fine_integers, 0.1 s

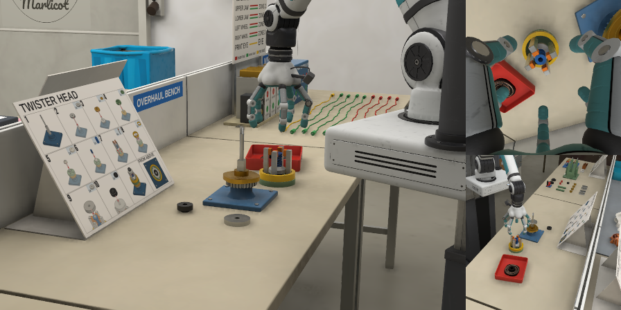R 562 -153 162, 1 2 -100, 86 51 1, 114, tips 0 -65 147, 61 -20 147, 39 52 147, -38 52 147, -62 -20 147. Camera -504 1169 490, 66 -71 -24, -73 -68 1
56215,-15287,16208,-15534,-27270,-288,11370,0,-6501,14702,6137,-2009,14665,3864,5228,14689,-3817,5203,14693,-6171,-1989,14671

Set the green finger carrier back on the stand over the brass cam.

56426,-15782,12286,-15266,-27481,-105,11372,0,-6472,14712,6234,-2053,14657,3866,5213,14698,-3839,5217,14690,-6240,-2027,14662
